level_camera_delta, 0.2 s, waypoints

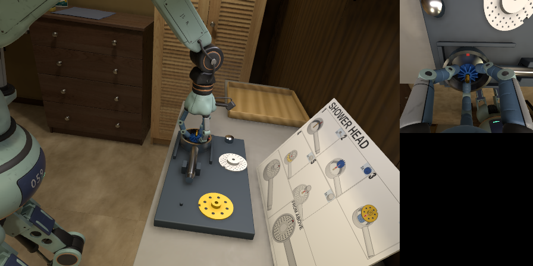R 45 458 746, 1 100 1, -55 1 -83, 36, tips 0 -23 146, 23 14 146, -24 14 147. Base. Camera 521, 6 52 85, 99 -12 0

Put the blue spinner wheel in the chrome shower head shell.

R500500500500500500499t500498500i501500500m499501500
